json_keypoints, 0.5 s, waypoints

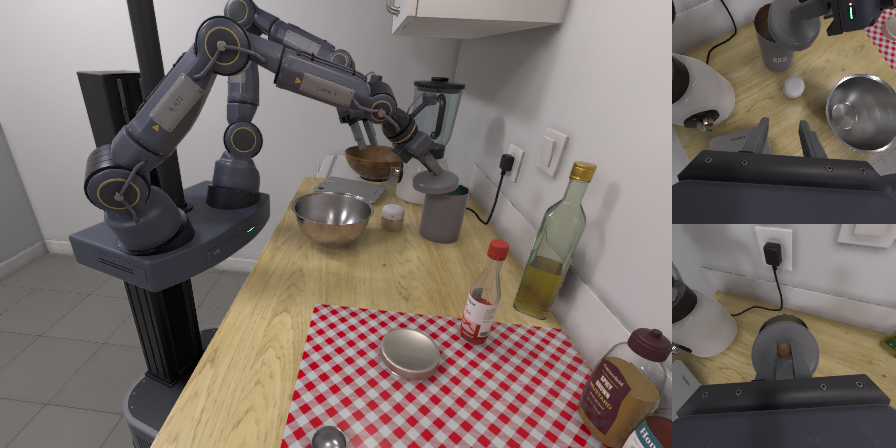R 627 200 191, 55 50 -67, 67 -74 0, 19. L 429 282 206, 47 -15 -87, -31 -95 0, 43. Camera 719 -640 430, -34 83 -44, 92 40 5
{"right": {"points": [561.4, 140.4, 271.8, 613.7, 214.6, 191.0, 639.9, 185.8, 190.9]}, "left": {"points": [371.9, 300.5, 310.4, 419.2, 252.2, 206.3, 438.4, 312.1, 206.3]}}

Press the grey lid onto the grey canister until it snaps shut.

{"right": {"points": [590.3, 166.3, 265.1, 648.2, 233.5, 183.7, 661.8, 218.8, 183.6]}, "left": {"points": [372.4, 300.6, 310.3, 419.6, 252.3, 206.2, 438.9, 312.2, 206.2]}}
